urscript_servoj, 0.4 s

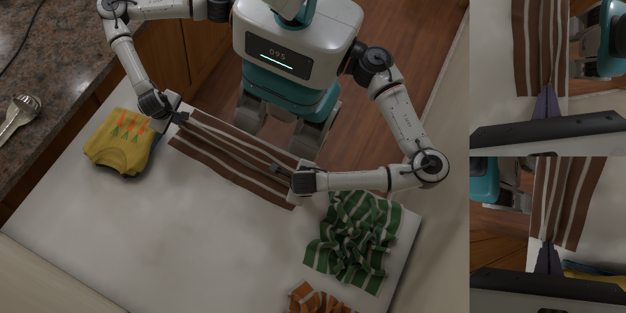R joints 95 57 -110 114 -76 87 -36, 312 -257 874, -37 0 -93, 93 1 -37, 2. L joints 84 52 -97 112 -75 85 -22, 317 187 874, -37 -14 -92, -91 -14 39, 2. Torso joints 363. Base. Camera 862 276 2121, -38 -22 -90, -49 87 0
servoj([1.6558, 0.9876, -1.9205, 1.9899, -1.3226, 1.5151, -0.6305]) # right
rq_move(250) # right
servoj([1.4675, 0.9056, -1.6980, 1.9630, -1.3036, 1.4757, -0.3810]) # left
rq_move(252) # left
set_torso([0.363])
set_base([0.000, 0.000, 0.0000])

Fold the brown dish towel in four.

servoj([1.5900, 0.9045, -1.9252, 1.8302, -1.3296, 1.4932, -0.7084]) # right
rq_move(245) # right
servoj([1.4191, 0.8318, -1.7101, 1.8023, -1.3177, 1.4699, -0.4691]) # left
rq_move(255) # left
set_base([0.000, 0.000, -0.0003])
